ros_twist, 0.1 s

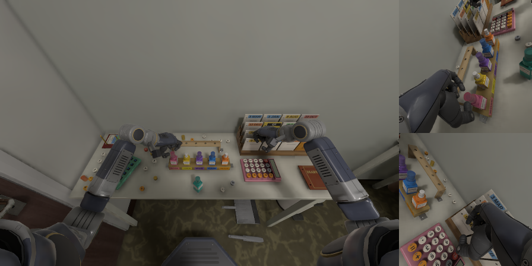R 519 -281 152, 0 0 -100, 91 42 0, 15, tips 18 25 107, 17 67 108, 7 44 74, -10 41 66, -21 39 60. L 505 130 115, -1 -2 -100, -64 77 -1, 15, tips 17 -26 107, 17 -68 108, 7 -45 69, -10 -40 61, -22 -40 54. Base. Head 0 48. Camera 112 -1 694, 67 0 -74, 0 -100 0

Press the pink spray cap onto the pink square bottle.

right_twist: {linear: {x: 0.000, y: 0.000, z: 0.000}, angular: {x: 0.00, y: 0.00, z: 0.00}}
right_gripper: {position: 0.015}
right_thumb: {thumb_x: 0.000, thumb_y: 0.000, thumb_z: 0.000}
right_index: {index_x: 0.000, index_y: 0.000, index_z: 0.000}
right_middle: {middle_x: 0.000, middle_y: 0.000, middle_z: 0.000}
right_ring: {ring_x: 0.000, ring_y: 0.000, ring_z: 0.000}
right_little: {little_x: 0.000, little_y: 0.000, little_z: 0.000}
left_twist: {linear: {x: 0.001, y: 0.005, z: 0.014}, angular: {x: 0.00, y: 0.00, z: 0.00}}
left_gripper: {position: 0.015}
left_thumb: {thumb_x: 0.000, thumb_y: 0.000, thumb_z: 0.000}
left_index: {index_x: 0.000, index_y: 0.000, index_z: 0.000}
left_middle: {middle_x: 0.000, middle_y: 0.000, middle_z: 0.000}
left_ring: {ring_x: 0.000, ring_y: 0.000, ring_z: 0.000}
left_little: {little_x: 0.000, little_y: 0.000, little_z: 0.000}
cmd_vel: {linear: {x: 0.000, y: 0.000}, angular: {z: 0.00}}
head: {pan: 0.00, tilt: 0.00}
